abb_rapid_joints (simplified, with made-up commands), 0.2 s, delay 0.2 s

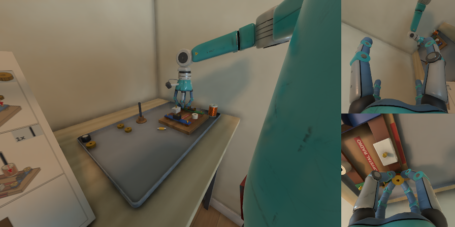R joints 44 86 -55 90 -89 74 -102, 425 -539 55, 1 0 -100, 44 -90 0, 21, tips 0 -17 122, 16 0 123, 0 17 123, -17 0 123. L joints 63 39 -28 139 -121 51 -73, 339 -20 424, 28 -96 -7, -92 -25 -29, 126, tips 0 73 123, 73 0 123, 0 -73 123, -73 0 123. Torso joints 423. Base. Head -51 24. Camera 134 -72 249, 57 -71 -41, -78 -62 0
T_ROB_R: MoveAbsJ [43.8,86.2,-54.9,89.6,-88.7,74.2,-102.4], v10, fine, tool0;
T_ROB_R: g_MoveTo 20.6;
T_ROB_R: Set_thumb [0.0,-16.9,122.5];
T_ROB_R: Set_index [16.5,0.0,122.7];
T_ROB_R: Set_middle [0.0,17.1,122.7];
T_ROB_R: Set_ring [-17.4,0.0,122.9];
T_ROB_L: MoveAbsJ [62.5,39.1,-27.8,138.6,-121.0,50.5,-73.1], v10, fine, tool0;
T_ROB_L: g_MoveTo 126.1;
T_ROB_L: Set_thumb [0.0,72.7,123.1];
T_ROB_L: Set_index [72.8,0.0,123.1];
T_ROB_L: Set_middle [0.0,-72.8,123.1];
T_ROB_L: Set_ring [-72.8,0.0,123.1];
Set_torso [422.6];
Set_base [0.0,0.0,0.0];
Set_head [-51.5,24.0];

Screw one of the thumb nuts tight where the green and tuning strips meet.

T_ROB_R: MoveAbsJ [43.4,86.2,-54.4,89.8,-89.0,74.4,-49.9], v10, fine, tool0;
T_ROB_R: g_MoveTo 5.8;
T_ROB_R: Set_thumb [0.0,-9.5,119.0];
T_ROB_R: Set_index [4.5,0.0,116.8];
T_ROB_R: Set_middle [0.0,4.7,116.7];
T_ROB_R: Set_ring [-5.8,0.0,117.8];
Set_base [-0.1,0.0,0.0];
Set_head [-51.4,23.9];
